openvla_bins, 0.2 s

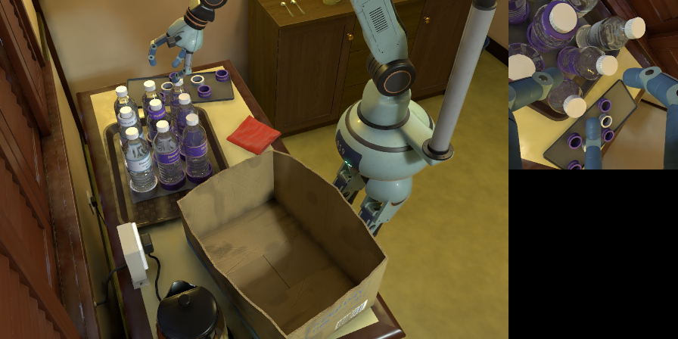R -232 -276 1276, -52 63 57, -51 -77 38, 67, tips 0 -42 146, 35 21 146, -36 21 147. Base. Camera 1021, 0 -69 -73

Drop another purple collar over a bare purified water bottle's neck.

140 102 155 129 138 137 121 128 128 128 128 128 128 128 128 128 128 128 128
